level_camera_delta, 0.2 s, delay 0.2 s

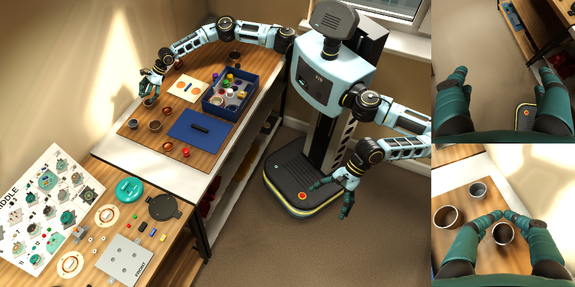R -437 1220 1159, -59 71 -39, -56 0 83, 0, tips 19 -8 131, 19 8 131, -19 40 131, -19 -40 132. L 305 1104 514, -49 79 -37, -61 0 79, 112, tips 19 66 131, 19 -66 131, -19 -66 131, -19 66 131. Base. Camera 1316, -6 82 57, 100 7 0

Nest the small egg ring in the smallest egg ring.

R499537497t500500500i500499500m500500500r500500500 L500500500 B500500500
